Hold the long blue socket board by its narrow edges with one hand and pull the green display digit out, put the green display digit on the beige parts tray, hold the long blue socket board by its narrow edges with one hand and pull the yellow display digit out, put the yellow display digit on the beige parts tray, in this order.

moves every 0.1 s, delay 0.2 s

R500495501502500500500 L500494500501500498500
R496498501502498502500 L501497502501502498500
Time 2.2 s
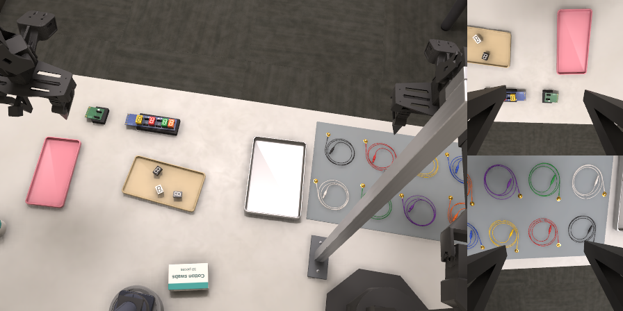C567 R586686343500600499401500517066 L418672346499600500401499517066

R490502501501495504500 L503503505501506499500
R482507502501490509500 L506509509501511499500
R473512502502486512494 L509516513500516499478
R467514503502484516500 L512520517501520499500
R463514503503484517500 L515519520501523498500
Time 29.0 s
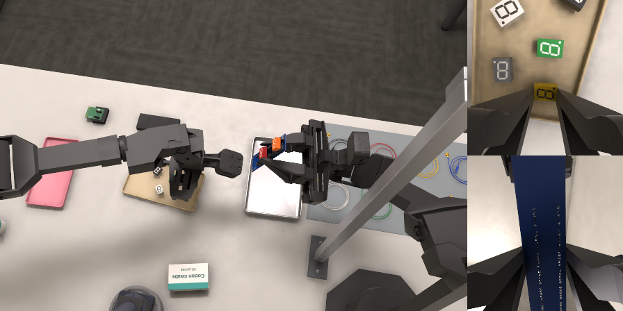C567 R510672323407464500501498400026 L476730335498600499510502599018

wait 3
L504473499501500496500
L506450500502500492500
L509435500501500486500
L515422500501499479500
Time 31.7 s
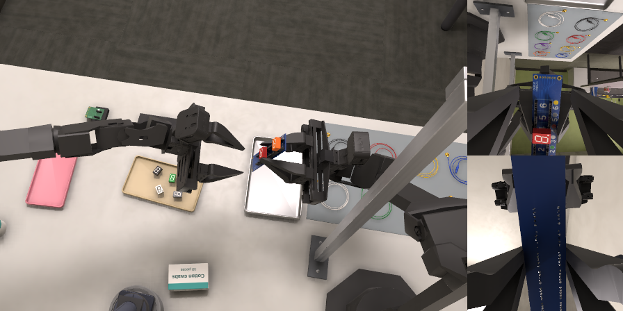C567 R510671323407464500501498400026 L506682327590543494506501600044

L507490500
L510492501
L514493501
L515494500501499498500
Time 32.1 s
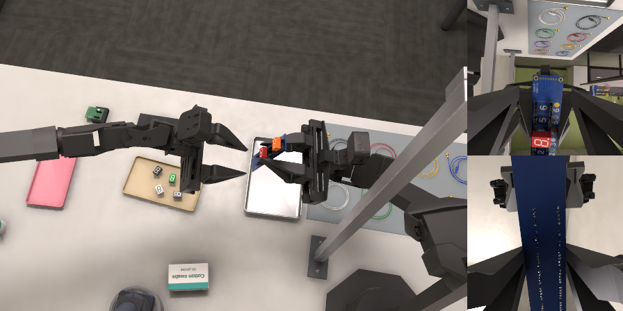C567 R510671323407464500501498400026 L507682327591542494506501600044

L514494499
L513494499
L510492499501500497500
hold
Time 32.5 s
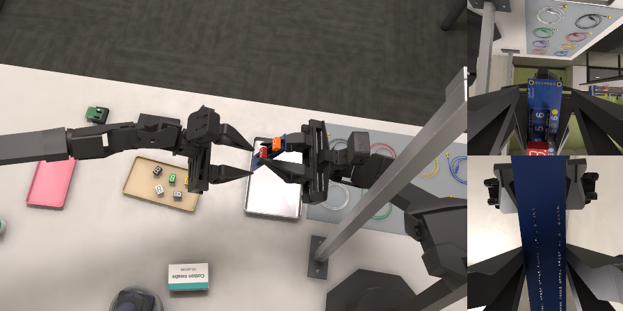C567 R510671323407464500501498400026 L511684327590542495505501600044

hold
L503487499500500497460
L503487499501500497460
L503487499501500497460
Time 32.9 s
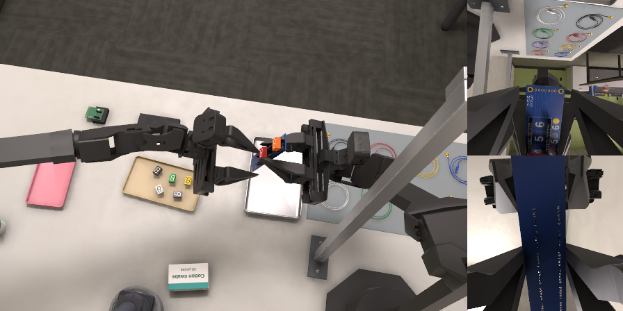C567 R510671323407464500501498400026 L512685327590542495505501600044

L502487499501500497468
hold
hold
hold
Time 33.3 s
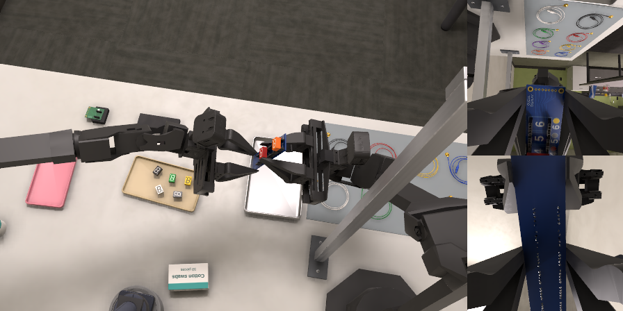C567 R510671323407464500501498400026 L512685327591542495505501600029

hold
R501492499503500501518
hold
hold
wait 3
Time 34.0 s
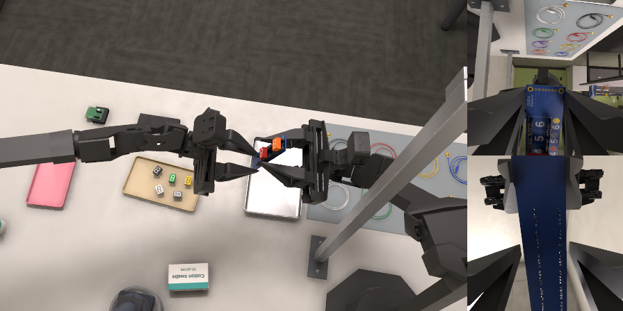C567 R510671323407464500501498400044 L512685327591542495505501600029

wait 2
R508499498501500501500 L491473501501500496500
R515505497500499501500 L479461503501500495500
R521509497 L465459506501500497500
R524511497 L454454512502500500500
R522510498 L447468521502500506500
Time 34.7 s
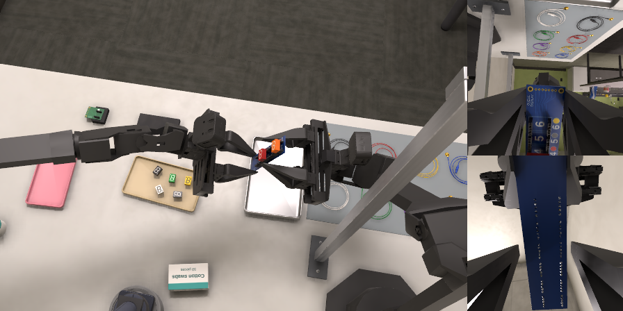C567 R512672323407463499501499400044 L510686327590544495506501600029

R519507499 L444487530503500514500
L442501538503500519500
R507502499 L441508542504500521500
L441512543504501522500
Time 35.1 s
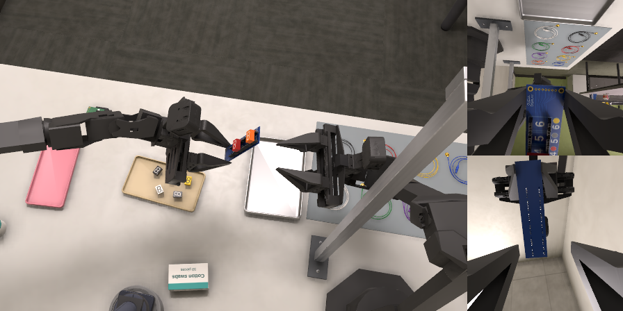C567 R518675323407463499502499400044 L496685333584554494506501600029

R502500499 L442514542504501523500
L444518543503501523500
L446520544503501524500
L446522545503501524500
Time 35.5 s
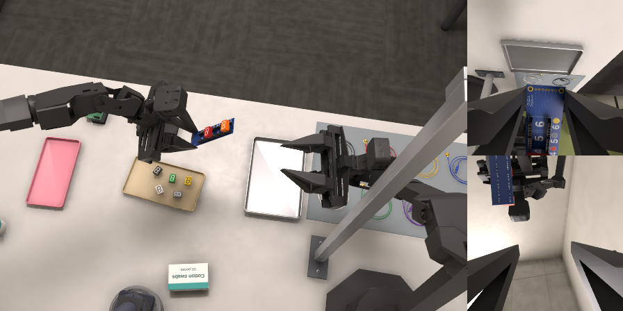C567 R519676322407463499502498400044 L479697346566575495507501600029

L446524544503501525500
L446527544503501525500
L446526544503501525500
L448525543503501524500
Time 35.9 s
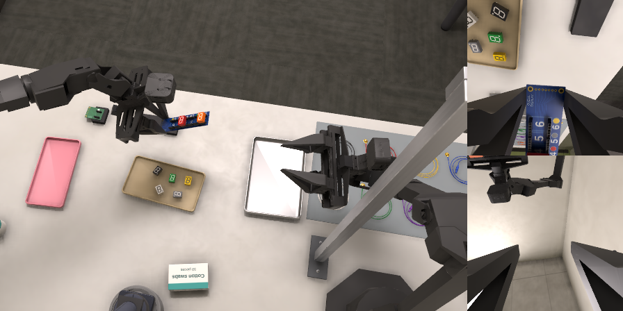C567 R519676322407463499502498400044 L462706358543590495509501600029

L452526539503501523500
L463527531503501521500
L475528521502500518500
L487524513502500514500
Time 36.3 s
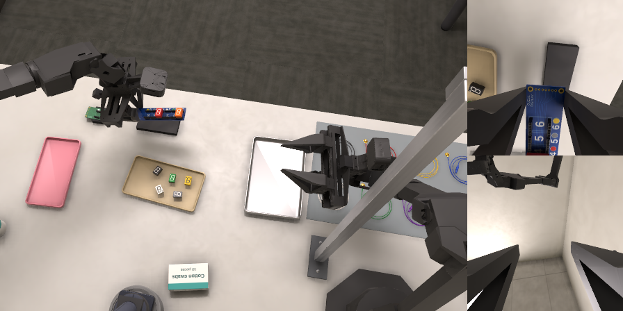C567 R519676322407463499502498400044 L445716370517599497510501600029

L495518508502500509500
L500509505
hold
L504497502
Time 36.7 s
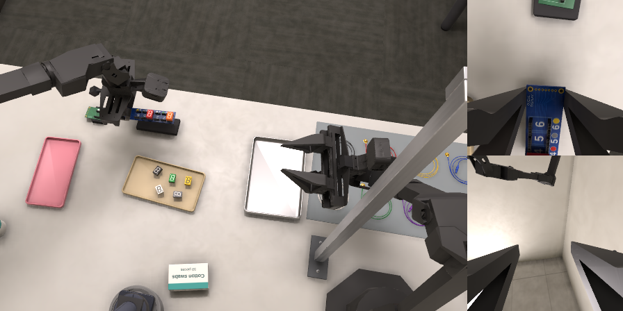C567 R519676322407463499502498400044 L440725374501600498510502599029

L505495502501500499500
L505494502
hold
L504495501
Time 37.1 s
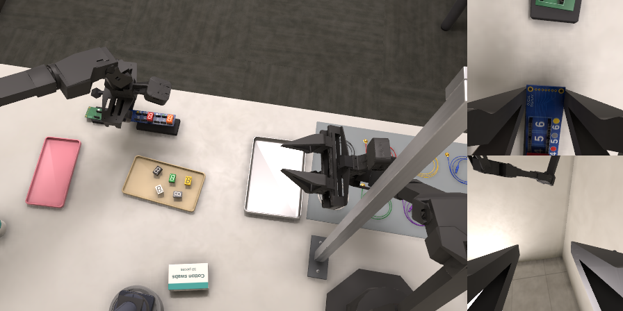C567 R520676322407463499502498400044 L440726374499600498510502599029

L502501500
L501509498500500499500
L500513498
L500515497
L501511498
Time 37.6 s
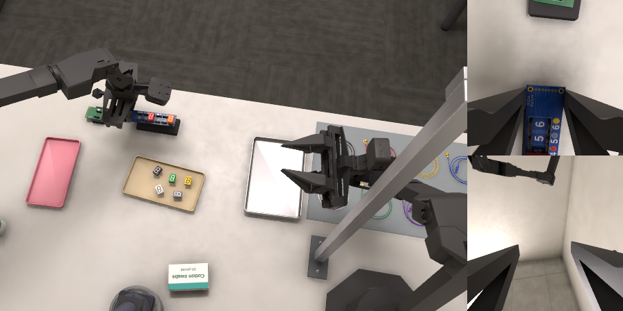C567 R520676322407463499502498400044 L440729374500600498510502599029

L501508499
hold
hold
hold
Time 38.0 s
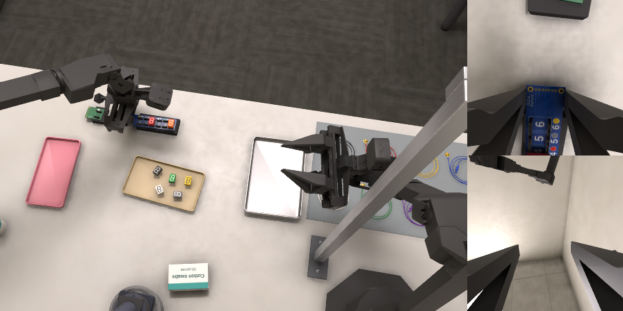C567 R520676322407463499502498400044 L439732373499600498510502599029

L502500499500500500515
hold
hold
hold
L503484502502500498500
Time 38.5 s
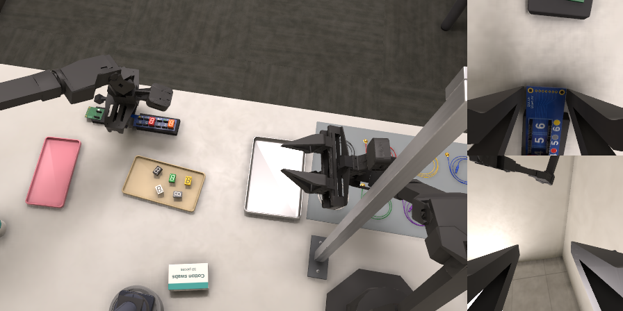C567 R520676322407463499502498400044 L439733373499600497510503599044

L505462504503500495500
L504443506504500494500
L501427509505500493500
L492419510505500493500
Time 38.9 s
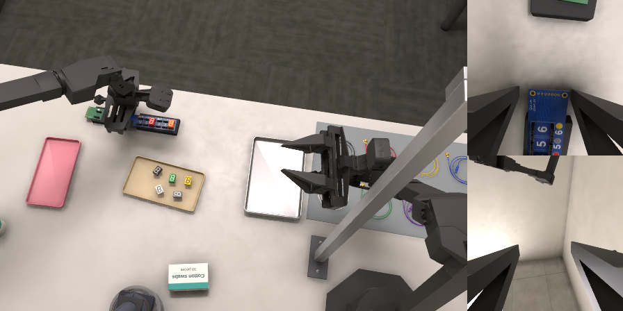C567 R520676322407463499502498400044 L439731373498600496510504599044

L477422508504500495500
L468428506503500496500
L467434504
L471444503
